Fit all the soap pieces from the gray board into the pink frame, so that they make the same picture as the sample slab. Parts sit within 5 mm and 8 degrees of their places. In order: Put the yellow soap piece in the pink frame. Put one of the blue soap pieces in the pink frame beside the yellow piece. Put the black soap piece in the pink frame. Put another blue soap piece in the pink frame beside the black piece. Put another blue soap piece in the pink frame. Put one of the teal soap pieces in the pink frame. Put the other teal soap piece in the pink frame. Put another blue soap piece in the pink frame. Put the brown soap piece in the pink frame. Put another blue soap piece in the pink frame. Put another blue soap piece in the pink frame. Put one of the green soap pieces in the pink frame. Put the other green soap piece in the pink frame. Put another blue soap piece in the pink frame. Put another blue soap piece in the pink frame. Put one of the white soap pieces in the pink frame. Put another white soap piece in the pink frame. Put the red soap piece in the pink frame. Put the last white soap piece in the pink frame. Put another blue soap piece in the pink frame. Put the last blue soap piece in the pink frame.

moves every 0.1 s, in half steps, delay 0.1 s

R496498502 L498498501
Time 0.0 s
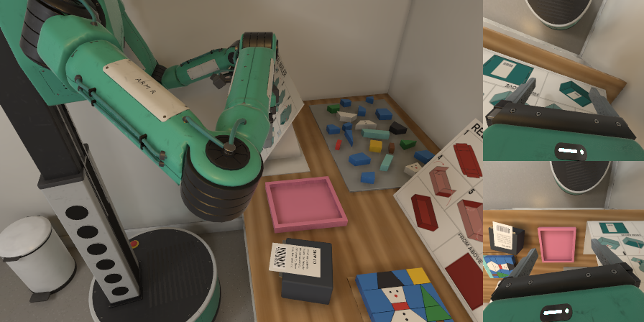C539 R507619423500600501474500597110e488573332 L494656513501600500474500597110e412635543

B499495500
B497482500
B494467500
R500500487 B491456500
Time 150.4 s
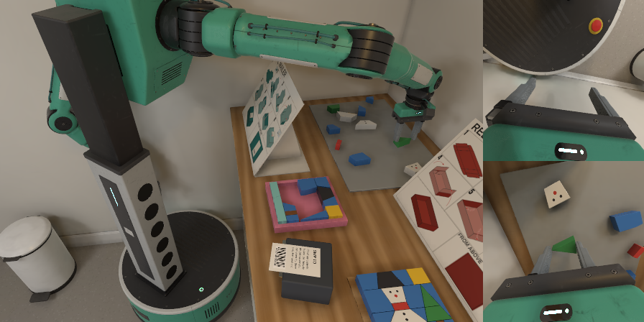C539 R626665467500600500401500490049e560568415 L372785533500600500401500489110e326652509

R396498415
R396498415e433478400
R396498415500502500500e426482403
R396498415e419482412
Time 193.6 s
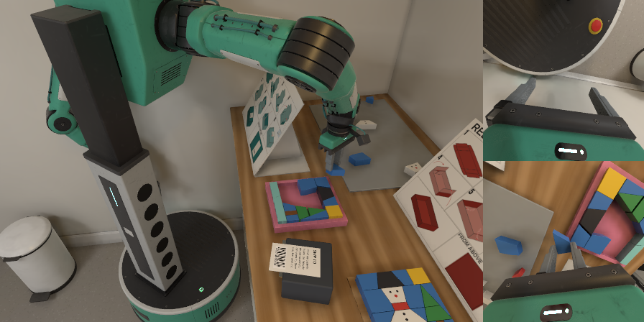C539 R558665437501600500415501448029e520550374 L372785533500600500401500489110e326652510

R394500479501558502500e439488471
R415500493501546502500e452500478
R442502501498532501500e469510485
R463506504498520501500e487512493
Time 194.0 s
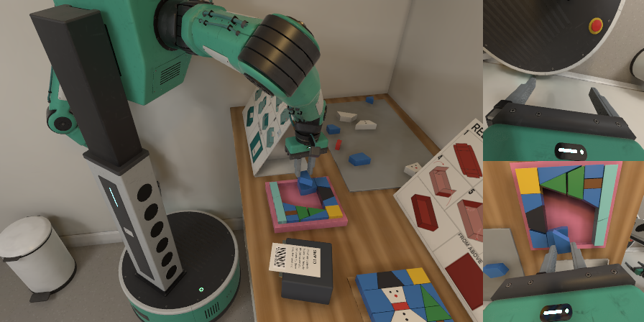C539 R538666433500600500402501482029e511549369 L372785532500600500401500489110e326652510

R480510504500510500500
R490512503500504500500
R495508503
R498502501
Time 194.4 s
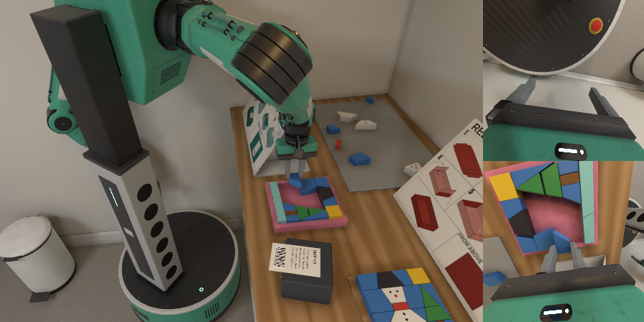C539 R533668433500600500400500492029e509551368 L372785532500600500401500489110e326652510

hold
hold
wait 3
R499500503
R500500504
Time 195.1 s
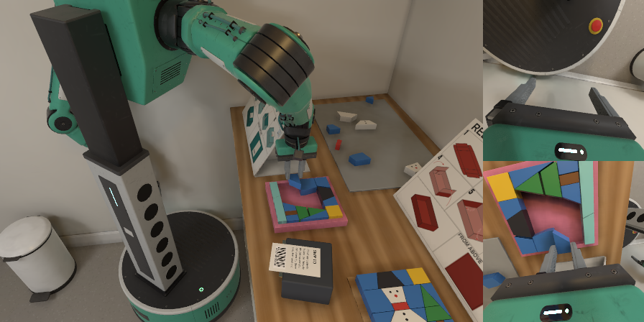C539 R533668433500600500400500492029e510551368 L372785532500600500401500489110e326652510

hold
R499498503500502500500
R498498501
R498498501500500500500
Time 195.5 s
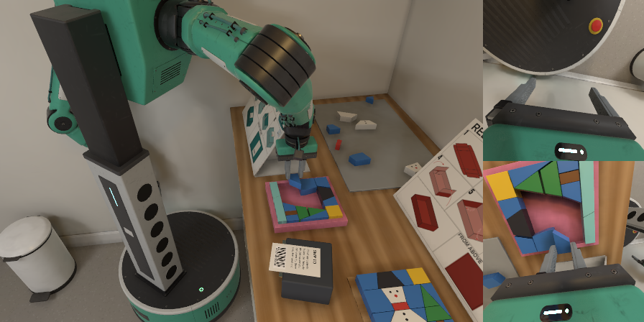C539 R533669434500600500400500492029e510552369 L372785532500600500401500489110e326652510

hold
hold
R498498501
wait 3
R497502504
R497506504
R499510503500498500500
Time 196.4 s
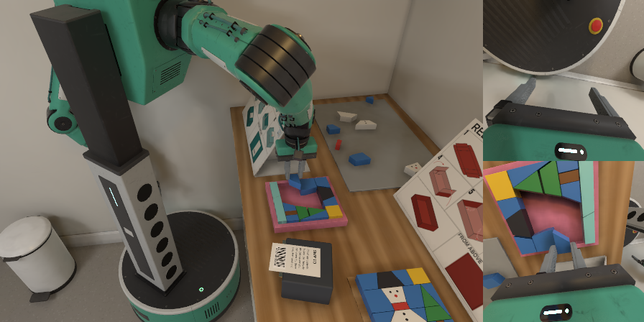C539 R533669434500600500400500492029e511552369 L372785532500600500401500489110e326652510

R498516501
R498520501
R499518503
R500514504
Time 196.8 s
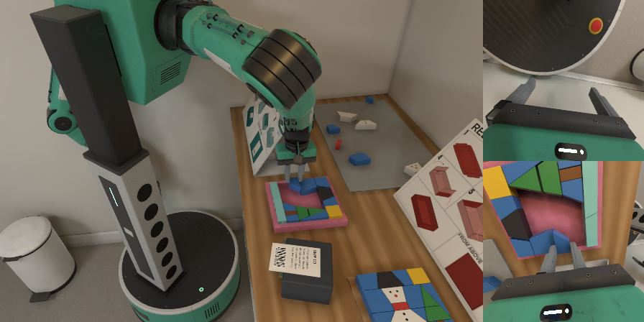C539 R533673434500600500400500491029e513554370 L372785532500600500401500489110e326652510

R502508504
R502504504
R499500503
hold
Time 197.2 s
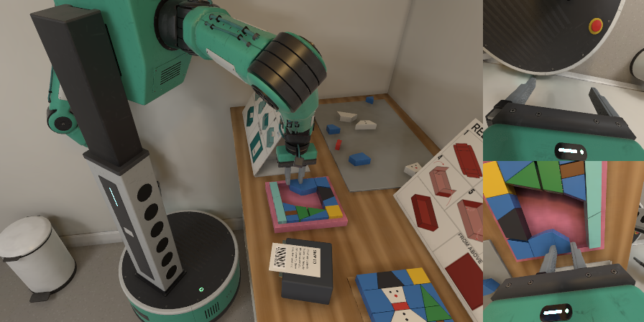C539 R534675434500600500400500491029e515555370 L372785532500600500401500489110e326652510

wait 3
R499498503500500500510
R499498503500500500506
hold
R498498501
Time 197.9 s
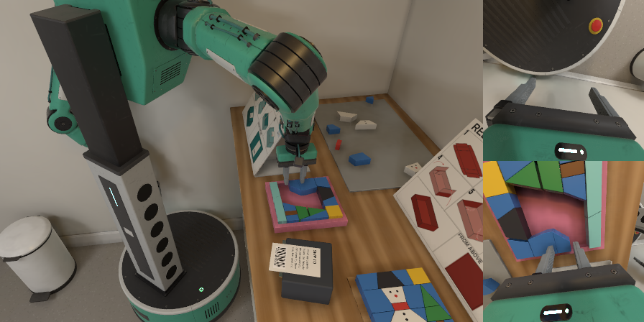C539 R534675435500600500400500491034e515555371 L372785532500600500401500489110e326652510

hold
hold
hold
R498486501500500500508
R500474500
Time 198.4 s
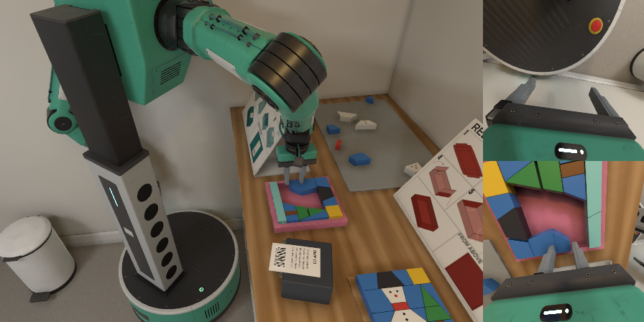C539 R534674435500600500400500491043e514555370 L372785532500600500401500489110e326652510

R504470500
R517474498500496500500
R543484495500490500500
R568494496500484500500
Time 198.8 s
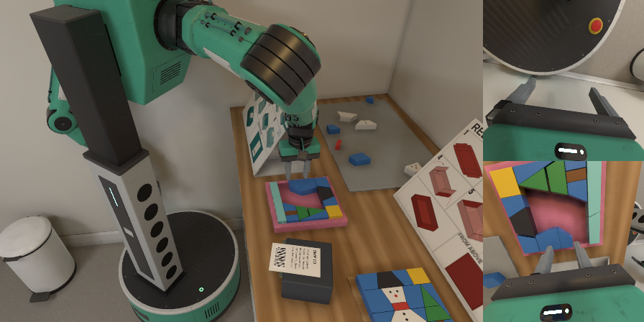C539 R538669434500600500401500488043e513551370 L372785532500600500401500489110e326652510

R595500509500474500500e546506523
R613500526500468500500e562518533
R614498553500462500500e578526545
R601498575500458500500e586530556
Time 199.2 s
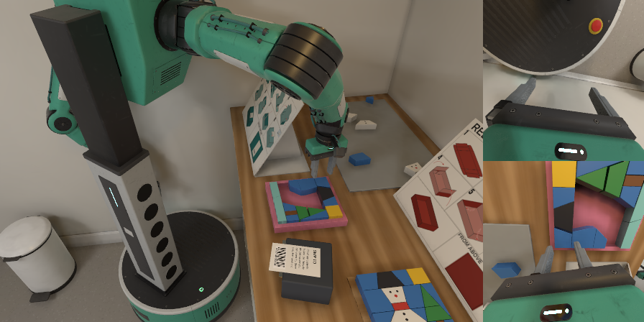C539 R561669439499600500406499465043e526554377 L372785532500600500401500489110e326652509

R583498596499454498500e585534562
R568498607499450498500
R552498615500446500500
R540498622502442499500
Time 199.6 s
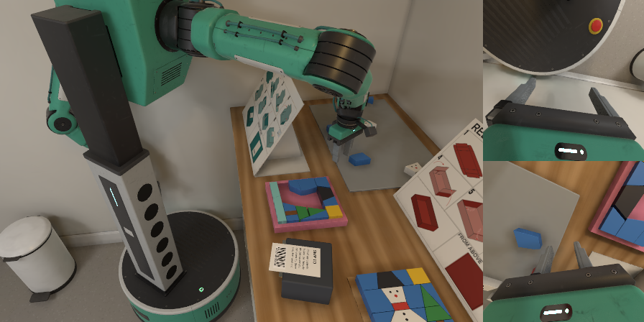C539 R577669461499600500425499433043e545561392 L372785532500600500401500489110e325653509

R528498625502438499500
R516498625500434500500
R507496628500430500500e559524593
R498496625502430499500e553516596
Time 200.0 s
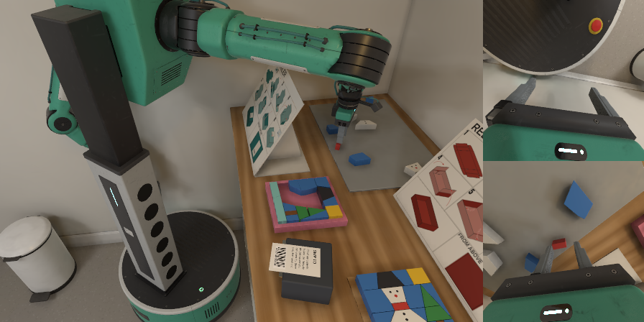C539 R581669485499600500460499408043e556566406 L372785533500600500401500489110e325653509

R494498608502438499500e539516586
R490498584501448497500e528516571
R490504553500462500500e518510551
R494504535502476499500
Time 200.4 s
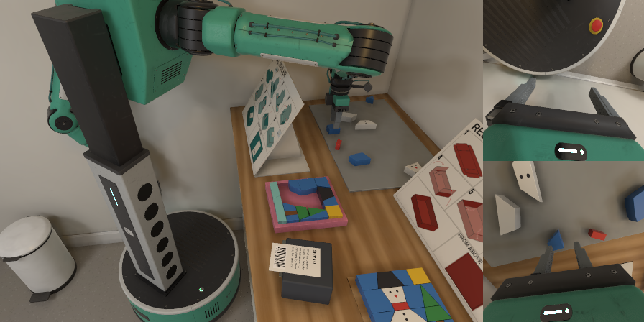C539 R580669508500600499506499400043e565570428 L372785533500600499401500489110e326652510

R495510516502488499500
R497512506
R497506504500498500500
R496500502
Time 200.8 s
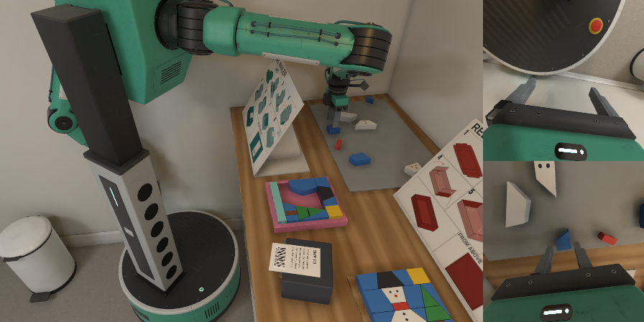C539 R580672511500600500512500401043e566571431 L372785533500600500401500489110e326652510

hold
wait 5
R496496497
hold
hold
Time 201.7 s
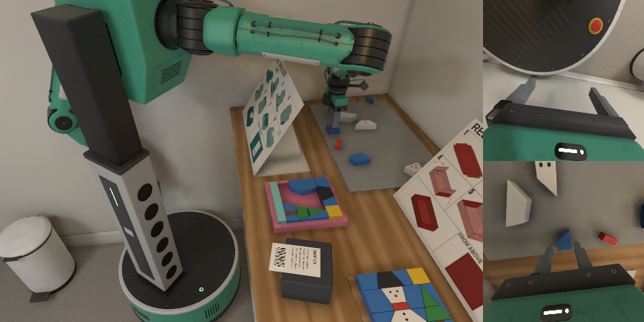C539 R580672510500600500512500401043e566571430 L372785533500600500401500489110e326652510

hold
R497508499
R497516499
R497518499
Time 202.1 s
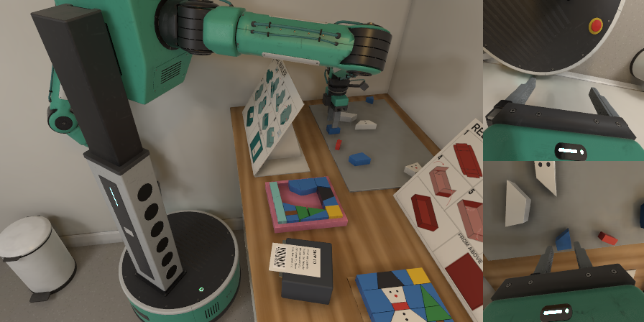C539 R579673510500600500512500401043e566572431 L372785533500600500401500489110e326652510

R499514498
R499508498
hold
hold
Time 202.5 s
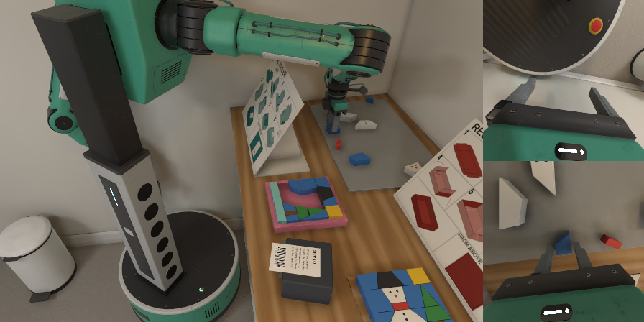C539 R580676510500600500512500401043e567573432 L372785533500600500401500489110e326652510

hold
hold
R497496499500500500484
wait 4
R497498499
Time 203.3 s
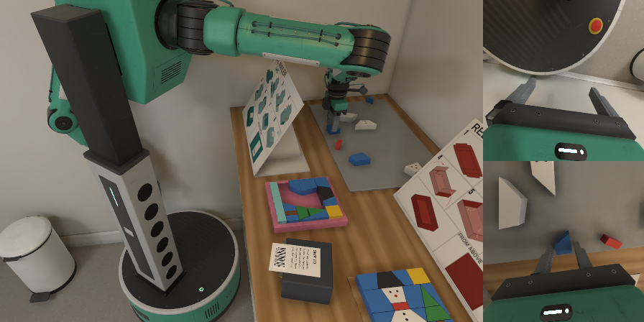C539 R580676510500600500512500401040e567573432 L372785533500600500401500489110e326652510

hold
hold
hold
R497498499500500500493
R497498499500500500504
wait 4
R497468499
R497440499
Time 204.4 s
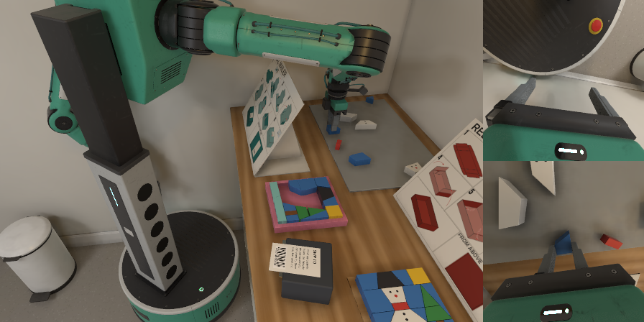C539 R580674510500600500512500401033e566572431 L372785533500600500401500489110e326652510

R496446493502504499500
R497472481500508500500
R499484460500516500500
R497488434500526500500
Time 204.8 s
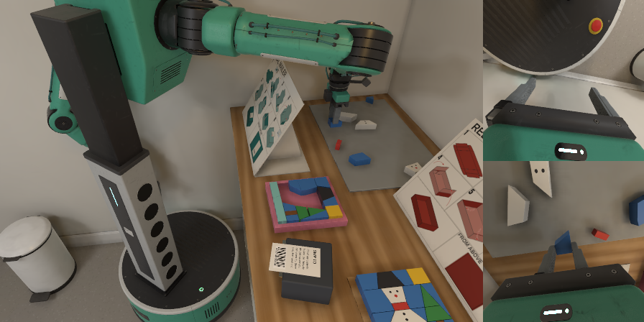C539 R580666506500600500505500400033e564569424 L372785533500600499401500489110e326652510

R494492404500538500500
R493494384499546498500
R488496375499548498500
R485498377500548500500e440478407
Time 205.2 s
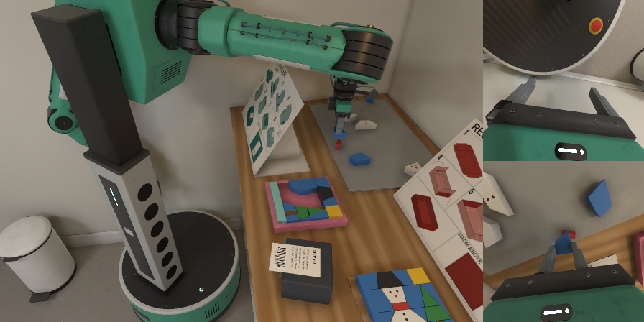C539 R579665486500600500478500402033e558566410 L372785533500600500401500489110e326652510

R478498378498550501500e433480411
R473498381498550501500e429480418
R464498381500548500500e422472421
R455498386500548500500e415474425
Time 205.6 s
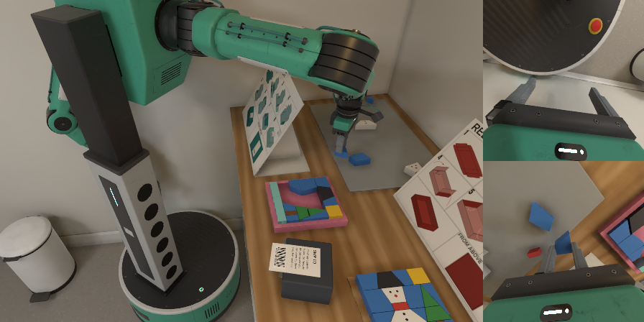C539 R574665459500600500444500417033e543561391 L372785533500600500401500489110e325652509

R442498390500550500500
R427496401500548500500
R410496416498548501500e407470445
R395498438498550501500e409478453
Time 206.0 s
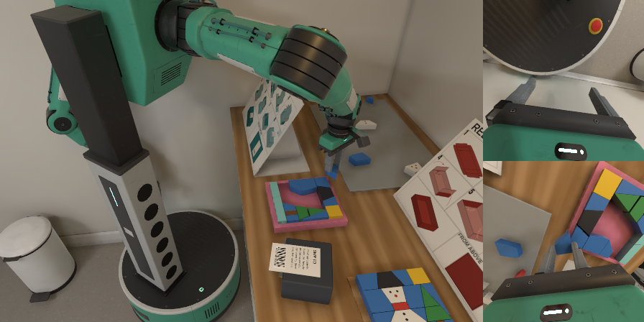C539 R558665434500600500415500447033e519553373 L372785532500600500401500489110e325652509

R385498466500550500500e418484464
R381500488500546500500e425492470
R396498505498540501500
R417498514498534501500
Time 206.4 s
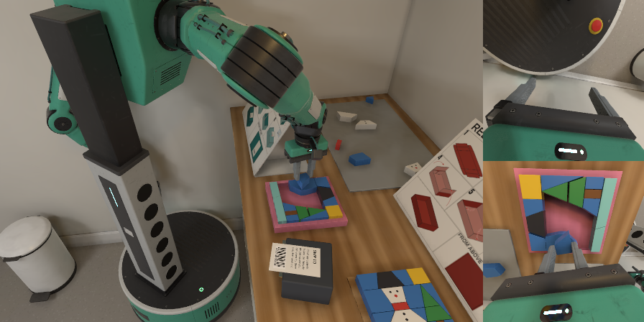C539 R534665430500600500402500479033e502551366 L372785532500600500401500489110e326652509

R444504514500524500500
R465508512500514500500
R480510506
R491512505501502502500
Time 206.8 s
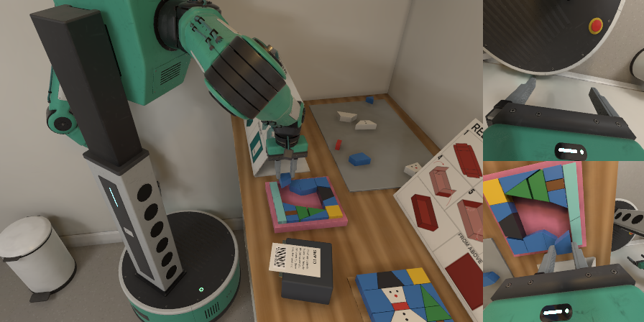C539 R526667432500600500400500491033e499554364 L372785532500600500401500489110e326652509

R497508504
hold
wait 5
R499500503
hold
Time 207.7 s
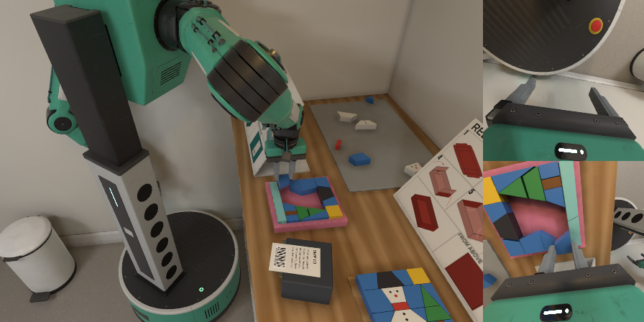C539 R525668432500600500400500492033e500555364 L372785532500600500401500489110e326652509

hold
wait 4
R499500503
R500502504
R499506503
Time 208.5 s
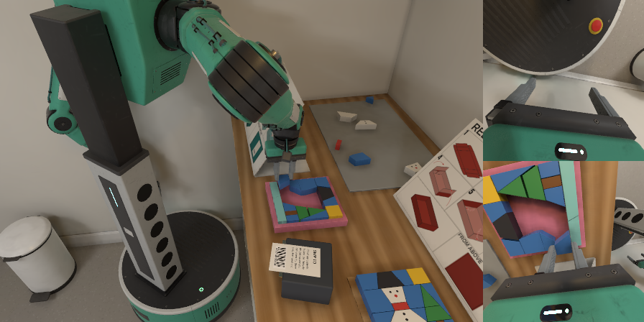C539 R525669433500600500400500492033e500555365 L372785532500600500401500489110e326652509

R499510503
R499516503
R498520501
R498518501
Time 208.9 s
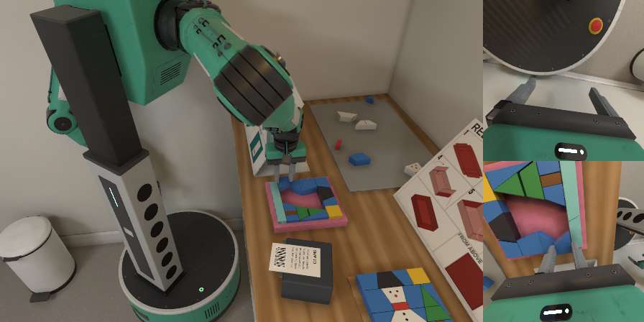C539 R525672433500600500400500492033e502558365 L372785532500600500401500489110e326652509

R499514503
R498508505
R497504504
hold
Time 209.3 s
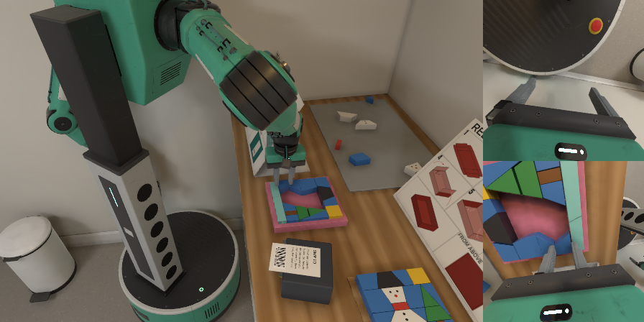C539 R525675433500600500400500492033e504560365 L372785532500600500401500489110e326652509

hold
hold
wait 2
R499498503499502498510
R499498503499502498505
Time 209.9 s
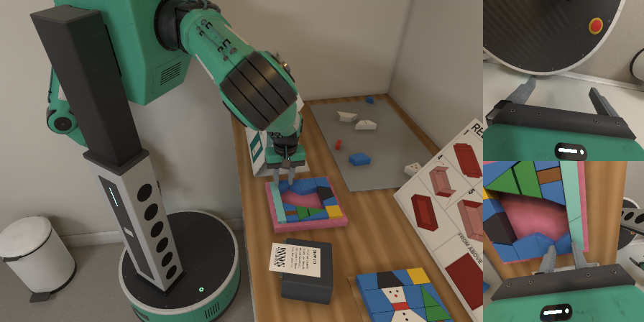C539 R525675433500600500400500492035e504560365 L372785532500600500401500489110e326652509

R498500501500500500500
hold
hold
hold
R499484503500500500505
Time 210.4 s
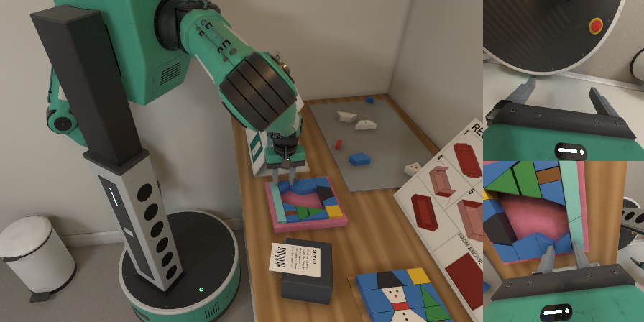C539 R525675433500600500400500492038e503560365 L372785532500600500401500489110e326652509

R501472502
R506470499500498500500
R517476498500496500500
R543486495500490500500
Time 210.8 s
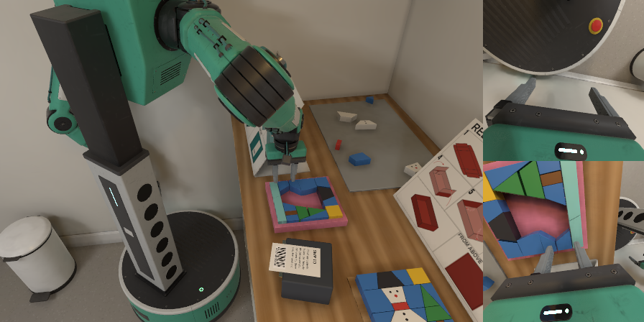C539 R526670433500600500400500491043e502556365 L372785532500600500401500489110e326652509

R571494494500484500500
R603498498498478501500e553498519
R622500508497474499500
R625500531499472498500
